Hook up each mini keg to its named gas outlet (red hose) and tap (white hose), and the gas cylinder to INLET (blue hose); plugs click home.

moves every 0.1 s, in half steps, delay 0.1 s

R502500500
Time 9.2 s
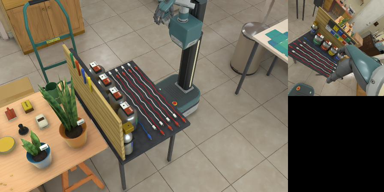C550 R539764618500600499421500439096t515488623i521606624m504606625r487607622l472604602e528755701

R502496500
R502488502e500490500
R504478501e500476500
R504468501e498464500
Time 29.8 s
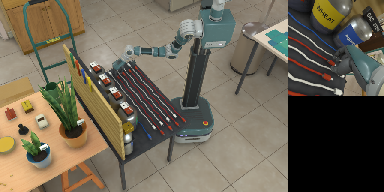C550 R455903636496600508414500449022t515528624i524566625m506565625r490540566l479539560e558856648

R483502521t500506500i500496500m500496500e476496500
R466508540500502500500
R469516537t500505500i500495500m500495500
R485522521t500501500m500499500
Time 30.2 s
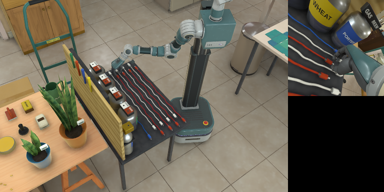C550 R450904641496600508414500450014t515533625i524562625m506562625r490540566l479539560e553855649

R499528508t500507498i500497499m500497499r500500499l500500499
R504528501t500502500i500498500m500498500r499500500l500501500
R504520499t500505498i500498499m500498499r500500499l500500499
R502506498t501510496i499495498m500495498r500500497l501501498
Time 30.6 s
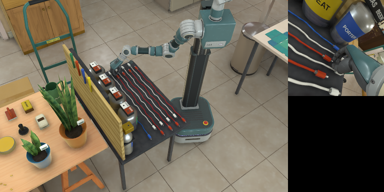C550 R449910643495600507414500450007t515537624i524558625m506559625r490540566l478539559e552855648

Rt501511496i499495499m500495498
Rt501507498r500500497l501501497
Rt501506498i499496499m500497499r500500497
Rt500504499i500498499m500498499
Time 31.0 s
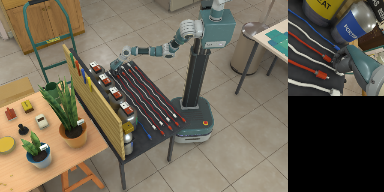C550 R449910642495600507414500450000t516546621i523554624m506554623r490540563l479540557e552855648

R504500499t500498500i500501500m500502500r500500499
R502498500t500488503i501508502m500508502r500500502l500500502
Rt499482503i501512501m500512502l500499503
Rt499484503i501512502m500510502r500500502
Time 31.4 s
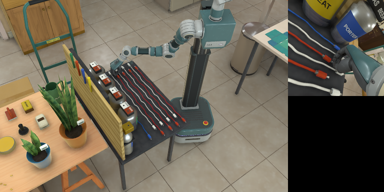C550 R449910643495600508414500450004t516539622i523557624m506559624r490540562l479540557e552855648

Ri500510501r500500502l500500502
Ri500508501r500500502l500500502
Rr500500502
Ri501505501
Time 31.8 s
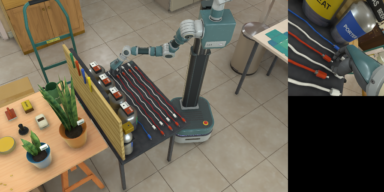C550 R449910643495600507414500450025t515527624i523567625m506567625r490540565l479539559e552854648

hold
R502500498
Ri501502501
hold
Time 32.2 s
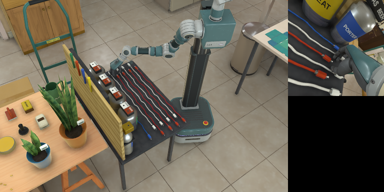C550 R449910643495600507414500450026t515527624i524569625m506567625r490540566l479539560e552854648

R505500493i500501501
R513500478
R523502464
R526502460i501500500
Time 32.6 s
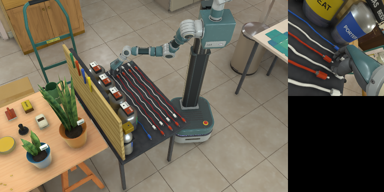C550 R450910640495600507414500450026t515526624i524569626m506567625r490540566l479539560e555856647

R523502464i500499500
R513502480i500499500
hold
R504502497
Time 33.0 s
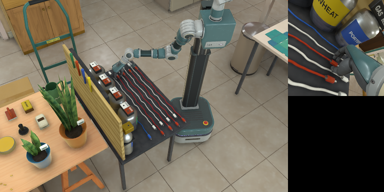C550 R454910635495600508413500450026t515526624i524567626m506567625r490540566l479539560e557857645

hold
Rt500505500i500494500m500495500
R505502493i500493500
R507506493t500505500i500493499m500495500
R508512497t500505500i500493499m500495500
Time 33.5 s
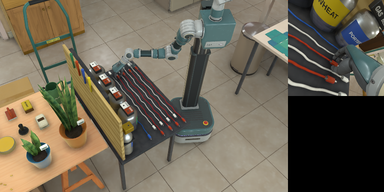C550 R454910634495600507414499450017t515531624i523562626m506562625r490540566l479539560e558857645

R510516498t500502500i500494500m500495500
Rt501504499i500498499m500498499
Rt502517494i499493497m500493496r500500498l500500498
Rt504529487i498487494m499488493r500500497
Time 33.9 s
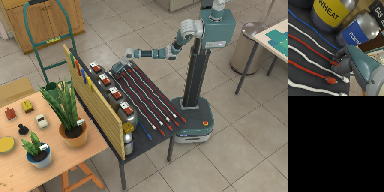C550 R454910634494600507413498450014t514531625i524560626m506560626r490540566l479539560e558857645

Rt505533485i497485494m499485493l501500497
Ri497485494m499485493r500500497
Ri497484494r500500497l501501497
Rr500500497
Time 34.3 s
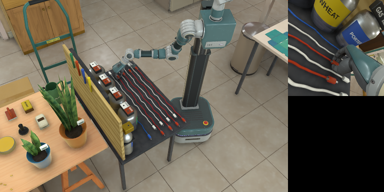C550 R454910634494600507414499450011t514534624i523559625m506559625r490540561l479540556e558857645

R506514501
Rr500501497l500500498
hold
R506512501t504529488i498486495m499487494l500500498
R504504499t504526489i499488495m499488494r499501498l500501498
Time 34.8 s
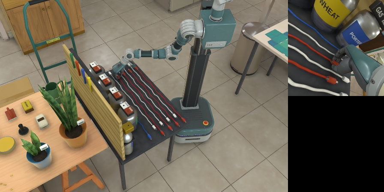C550 R454910634495600507414499450011t514534624i523559625m506559625r491541558l479540553e558857645

R502496500t504525490i499488496m499489495
R502484500t504523491i499489496m500489495r499501499
R502478500m500490495r500502499l500501499
Rt503522492
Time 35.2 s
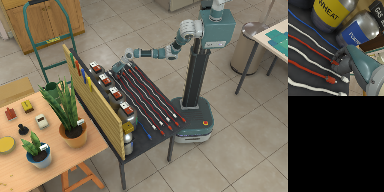C550 R454908634496600507414500450011t515533624i524560625m506560625r490542556l478541552e558857646

R502494498t502521492i498489496
R502498498
hold
R502482500496502499500m499491496e495500495
R500444500487510496500t502520493
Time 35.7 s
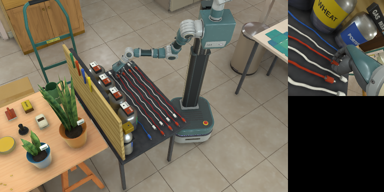C550 R454907634496600508413500450011t515533624i524560625m506560625r490543556l478542551e558857646

R498412502481520493500
R499402504478524487500
R499406504477524481500
R499410504475524480500e460486504
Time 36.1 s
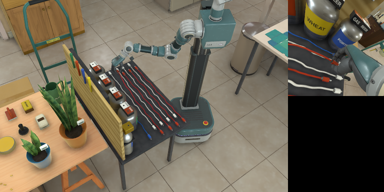C550 R454890634503600494407500462011t515533624i524559625m506560625r490543556l478542551e554855648

R501414506473522482500e462488500
R505420505469520484500
R507424505468518487500
R509432505466516489500
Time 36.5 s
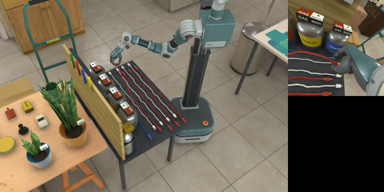C550 R454874635511596475403505475011t515533624i524559625m506560625r490543556l478542551e549854648

R510440502465514493500
R514448500461514498500
R516456496462514502500
R519464489462512504500
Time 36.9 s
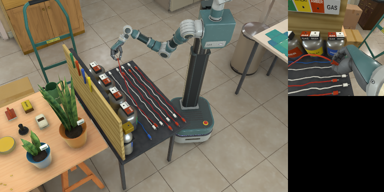C550 R456861635512586450401505485011t514533624i524559625m506560625r490543556l478542551e547853647

R520470485462512506500
R522476483463512510500
R523482480463514512500e524526444
R524488474464514514500
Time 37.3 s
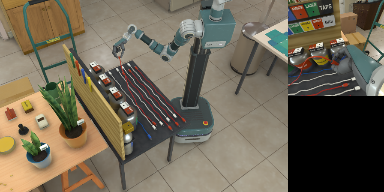C550 R460853631501567426400496495011t514533624i524559625m506560625r490543556l478542551e552859637

R526492470466514515500
R527494466468516517500
R528498461468518517500
R532502455468520517500
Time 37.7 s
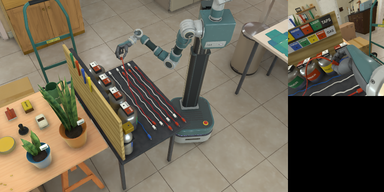C550 R464851626488549414401486507011t514533624i524559625m506560625r490543556l478542551e558863626

R533504450470520517500e548506391
R534506444472522516500
R535506440472526516500
R536506434474528514500e547470359
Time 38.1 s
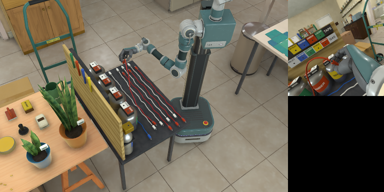C550 R471852614467525409407477528011t514533624i524559625m506560625r490543556l478542551e573863597

R536504430477530512500e530444336
R535502422481532507500e516416324
R533500414482534501500e510388325
R533496408481534495500e511366336
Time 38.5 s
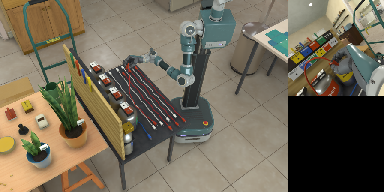C550 R477852599445508417417477552011t514533624i524559625m506560625r490543556l478542551e578847562

R528492405482534491500e511348357
R521490400485532484500e506332380
R511488397489528479500e506334408
R496488393491520481500e507354438
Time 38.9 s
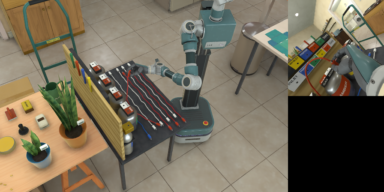C550 R482851578427506431431491572011t514533624i524559625m506560625r490543556l478542551e580813536

R490490406494512487500e494386462
R492494449e489438481
R498496488498502498500
hold
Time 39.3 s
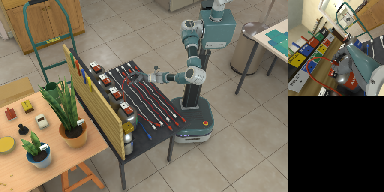C550 R480850563423509437437499578011t514533624i524559625m506560625r490543556l478542551e580798531

R502498502
hold
R493500493
R467504473498500498500
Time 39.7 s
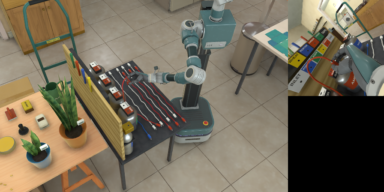C550 R480850563423509437437499578011t514533624i524559625m506560625r490543556l478542551e579798531

R444508454e463490498
R437510447498500498500e457490498
R442508452498498498500
R454510461498498498500
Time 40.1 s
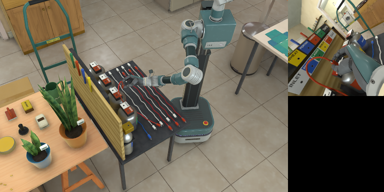C550 R469852553423509437437501578011t514533624i524559625m506560625r490543556l478542551e572797531

R465512471
R477514481
R486512490
R496506499
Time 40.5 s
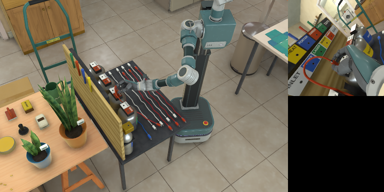C550 R462855547423509436436502577011t514533624i524559625m506560625r490543556l478542551e568799532

hold
hold
R502500502
R502502502
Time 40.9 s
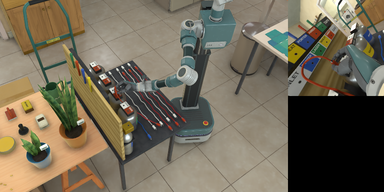C550 R461855547423509437436502577011t514533624i524559625m506560625r490543556l478542551e568799532

R502506500
R502508500
R500510502e490504502
R500510502
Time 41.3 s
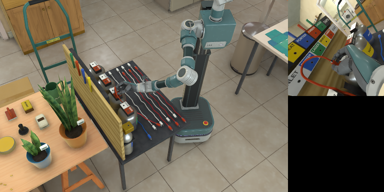C550 R461857547423509437436502577011t514533624i524559625m506560625r490543556l478542551e568800532

R502512500
R502514500t503521493i497489496m500492497
R504510497
R504508497500500500500
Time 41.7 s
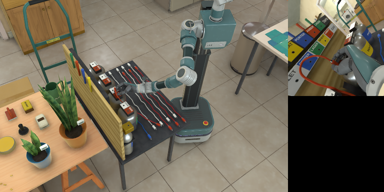C550 R461859547423509437437502577011t516533624i523560625m506560625r490543556l478542551e567802532

R502506500
R498506502
R500502500t500520492
hold
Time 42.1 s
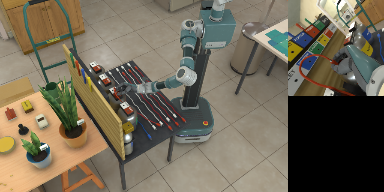C550 R461859547423509437437502577011t517534624i522560625m506560625r490543556l478542551e567802533

hold
R504510497507500505500t498520493
R504518497512500510500t500528487i498483493m500487494
R504520497511500508500t500530486i498482492
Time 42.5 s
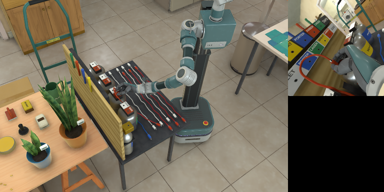C550 R461860547423509437437498578011t517534624i522560625m506560625r490543556l478542551e568805533

R502514498507500505500t500531486i498481493m499486494
R500512500504500501500t499530486i498481492
R498512502m498485493
R496514503504498499500
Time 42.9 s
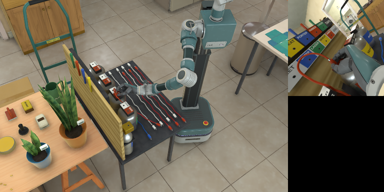C550 R462861547422508438437492578010t517535624i522560625m507560625r490543556l478542550e568807534

R496514501
R498514498502500500500t502531486i499482493m497484492
hold
R498506498495500495500
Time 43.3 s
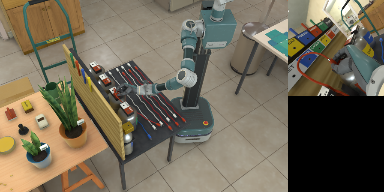C550 R462861547422508438437490577010t518535624i524560626m508559625r490543556l479542550e568807534

R498498500488498490500
R498498500491498491500
hold
hold
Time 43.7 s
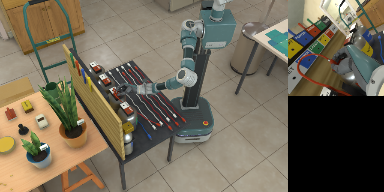C550 R462861547423509437437496577010t517534624i524560625m507559625r490543556l478542551e568805533

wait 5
R500500500t503526489i497487495m499488494
R502500502t501510497i499495498m499495498e494494499
Rt500499500i500501500m500501500
R502498502502500500500t500499500
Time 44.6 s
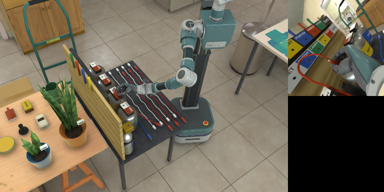C550 R462861547423509437437497577011t517534624i524560625m507560626r490543556l478542551e568805533

R500488502514502500500t500499500i500502500m500502500
R500476500526504498500t500498500i500502500m500502500
R500468498534506499500t500496500i500504500m500504500
R502466498536504501500
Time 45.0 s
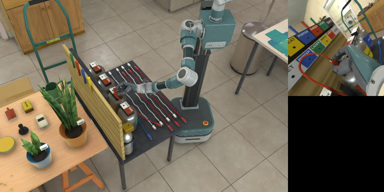C550 R461858547422517440438488577017t517531624i524563626m507562626r490543556l478542551e569802532

R502468498536504501500t500498500r500499502l500499501e509470493
R500472498534504499500t499500500r500498504l500498504
R500482500522504499500i499500500m499500500r500496505l501497504
Rt499500500r500499506l501499505
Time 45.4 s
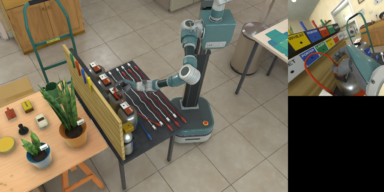C550 R461853546420533449440468573022t516528624i524566626m507565626r490541560l478540554e572796531

Rt499500500r500500504
Rr500501503l500500503
Rr500500502
Rr500500502l500500502
R501498504
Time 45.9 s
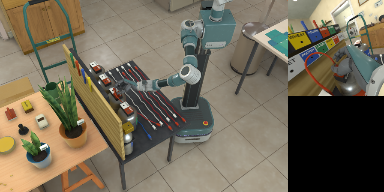C550 R461853546420533449440467573022t515528624i524566626m506565626r490541565l478539558e572796531

R501498506r500499501
hold
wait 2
R500498502t500505500i500494500m500494500
R498498500
